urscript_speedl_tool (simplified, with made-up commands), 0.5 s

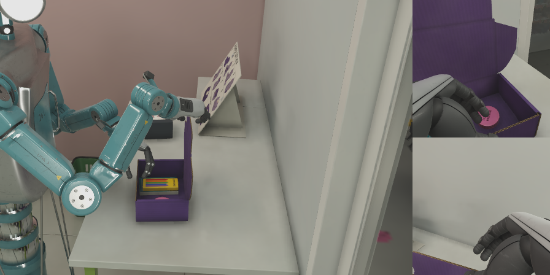R -15 617 1266, -1 72 70, 99 -7 9, 27, tips 15 26 125, 21 68 125, 4 68 126. L -171 830 1289, 5 83 -56, -100 0 -10, 28, tips 15 -25 125, 21 -68 125, 4 -68 126. Base. Camera 933, 2 47 88, 100 -5 0

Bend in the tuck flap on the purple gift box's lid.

right: speedl(in_tool([-0.015, -0.002, 0.054, 0.01, 0.00, 0.01]), a=5)
right: rq_move(186)
right: set_thumb([0.000, 0.006, 0.000])
right: set_index([0.000, -0.004, -0.001])
right: set_middle([0.000, -0.006, 0.000])
left: speedl(in_tool([-0.008, -0.001, 0.044, 0.00, 0.00, 0.00]), a=5)
left: rq_move(186)
left: set_thumb([0.000, -0.006, 0.000])
left: set_index([0.000, 0.005, 0.000])
left: set_middle([0.000, 0.006, 0.000])
set_base([0.000, 0.000, 0.000])
